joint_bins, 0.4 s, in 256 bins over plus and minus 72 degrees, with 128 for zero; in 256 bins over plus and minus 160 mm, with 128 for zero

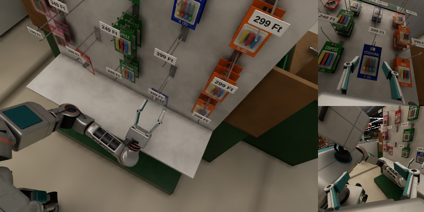R joints 97 40 -13 127 -73 87 -51, 453 -109 415, -27 95 -18, 95 29 11, 144. L joints 90 30 -70 86 -34 -120 -47, 813 334 218, 57 52 63, 67 -74 0, 82. Torso joints 43. Camera 600 -57 1057, 25 41 -88, 94 -30 12

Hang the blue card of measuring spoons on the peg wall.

128 128 128 128 128 128 128 255 126 127 128 133 127 124 125 144 128
